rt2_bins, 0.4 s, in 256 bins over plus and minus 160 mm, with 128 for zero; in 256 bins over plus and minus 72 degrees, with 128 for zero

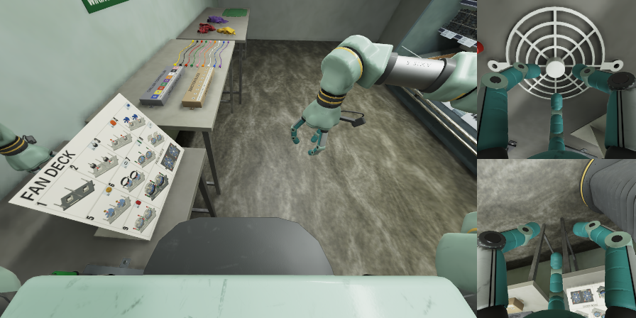R 460 -223 209, 0 0 -100, -59 81 0, 50, tips 0 -33 147, 29 17 147, -29 16 147. L 424 680 71, 0 0 -100, 90 -43 0, 48, tips 0 32 146, 28 -16 146, -28 -16 146. Base. Head 0 52. Camera 101 2 583, 62 0 -79, 0 -100 0

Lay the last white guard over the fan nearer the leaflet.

0 128 128 128 128 128 128 165 128 128 128 128 128 128 128 128 128 124 127 101 128 128 128 168 128 127 128 127 129 128 129 129 128 128 128 128 128 128
